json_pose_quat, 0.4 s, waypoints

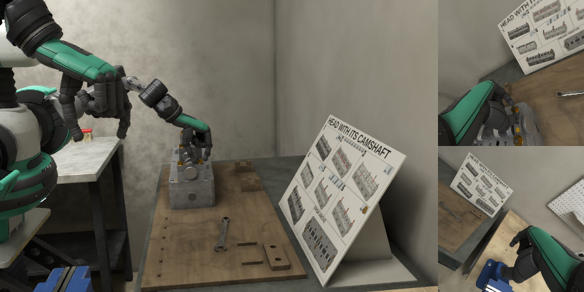R 347 -346 1215, 0 0 -100, 100 1 0, 30, tips 15 16 125, 15 78 126, 6 44 74, -10 40 66, -22 39 59. L 491 177 1013, 5 0 -100, -96 -28 -4, 7, tips 16 -31 124, 16 -63 126, 7 -44 69, -10 -41 62, -21 -38 56. Base. Camera 492 -945 1341, 5 97 -26, 100 -6 -5
{"right": {"position": [0.347, -0.346, 1.215], "rotation": [0.002, 0.704, 0.710, -0.001], "gripper": 0.030, "thumb": [0.015, 0.016, 0.125], "index": [0.015, 0.078, 0.126], "middle": [0.006, 0.044, 0.074], "ring": [-0.010, 0.040, 0.066], "little": [-0.022, 0.039, 0.059]}, "left": {"position": [0.491, 0.177, 1.013], "rotation": [0.012, -0.799, 0.602, -0.020], "gripper": 0.007, "thumb": [0.016, -0.031, 0.124], "index": [0.016, -0.063, 0.126], "middle": [0.007, -0.044, 0.069], "ring": [-0.010, -0.041, 0.062], "little": [-0.021, -0.038, 0.056]}, "base": [0.000, 0.000, 0.000]}

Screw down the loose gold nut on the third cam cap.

{"right": {"position": [0.348, -0.347, 1.215], "rotation": [0.001, 0.704, 0.710, -0.001], "little": [-0.021, 0.039, 0.060]}, "left": {"position": [0.491, 0.176, 1.013], "rotation": [0.024, -0.985, 0.172, -0.004], "gripper": 0.008, "thumb": [0.015, -0.031, 0.124], "index": [0.015, -0.063, 0.126], "middle": [0.006, -0.044, 0.072], "ring": [-0.010, -0.041, 0.066], "little": [-0.021, -0.038, 0.058]}}
